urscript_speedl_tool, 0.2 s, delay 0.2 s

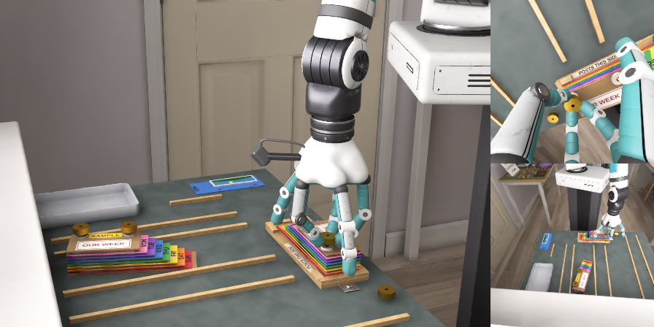R 118 434 895, 0 100 0, 87 0 49, 18, tips 0 -16 145, 90 -29 145, 11 15 145, -10 13 145, -89 -29 145. Base. Camera 1264, 0 34 94, 100 0 0

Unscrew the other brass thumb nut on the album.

speedl(in_tool([0.007, 0.000, 0.000, 0.00, 0.00, -0.02]), a=5)
rq_move(221)
set_thumb([0.000, 0.000, 0.000])
set_index([0.000, 0.000, 0.000])
set_middle([0.006, 0.006, 0.000])
set_ring([0.000, 0.007, 0.002])
set_little([0.000, 0.000, 0.000])
set_base([0.000, 0.000, 0.00])
